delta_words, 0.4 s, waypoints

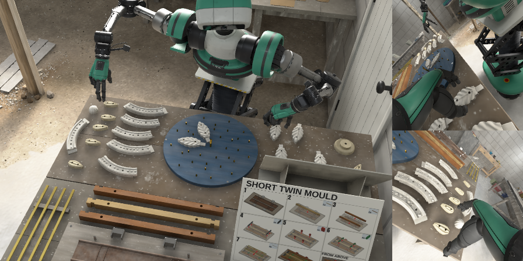R -373 1215 1360, 0 100 0, -17 0 -99, 96, tips 15 -12 123, 23 106 124, 6 106 125, -10 40 66, -21 39 60. L 354 1259 1207, 0 100 0, 97 0 -25, 57, tips 15 -10 124, 24 -83 125, 6 -83 125, -10 -40 66, -22 -39 60. Base. Camera 1309, 1 73 68, 100 -1 0

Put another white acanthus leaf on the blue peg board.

R right 0t500500500i499500500m499500500r500500500l501499500 L down 26 tipaway 0 close 6t500496500i500504500m500504500r500500501l500500500 B500500500
